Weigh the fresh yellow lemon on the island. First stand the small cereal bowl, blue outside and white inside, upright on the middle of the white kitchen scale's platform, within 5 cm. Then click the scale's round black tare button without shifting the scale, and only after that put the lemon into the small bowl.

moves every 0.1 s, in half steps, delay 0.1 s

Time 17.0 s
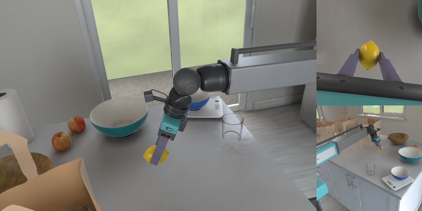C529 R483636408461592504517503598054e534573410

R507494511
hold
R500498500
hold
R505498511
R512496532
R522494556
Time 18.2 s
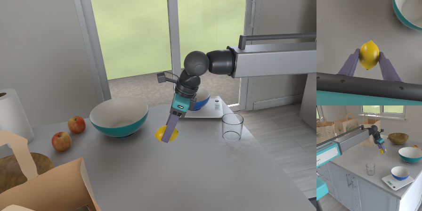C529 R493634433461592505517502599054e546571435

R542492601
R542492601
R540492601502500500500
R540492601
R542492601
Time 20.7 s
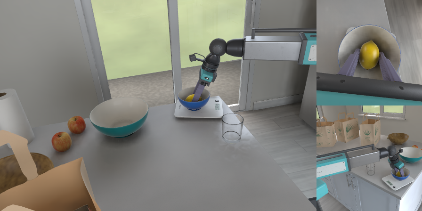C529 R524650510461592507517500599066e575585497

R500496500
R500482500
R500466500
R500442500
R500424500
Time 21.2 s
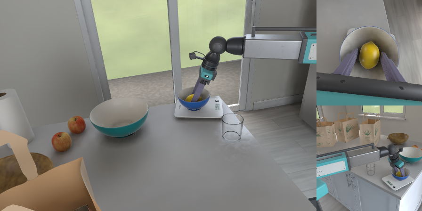C529 R524645509461592506517500599066e575579497

R500412500
R500408502
R500416502
R500428500
R500446500
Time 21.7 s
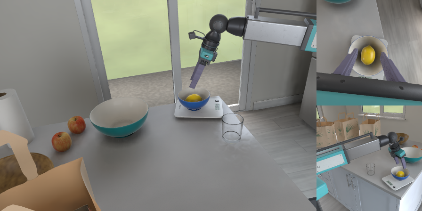C529 R524622510461592507517500599066e574560497

R500462500
R500480500
hold
hold
hold
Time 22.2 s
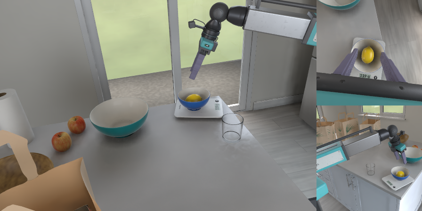C529 R524615509461592506517500599066e574556497

hold
hold
hold
hold
hold
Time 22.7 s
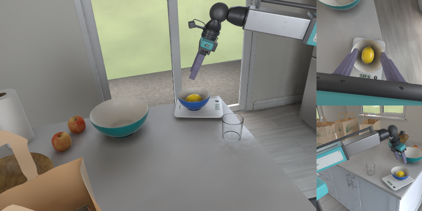C529 R524615509461592506517500599066e574556497

hold
hold
hold
hold
hold
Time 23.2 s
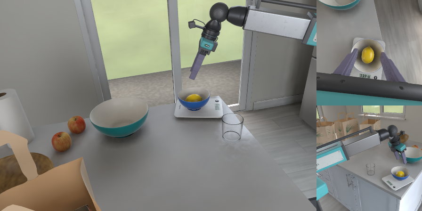C529 R524615509461592506517500599066e574556497

done
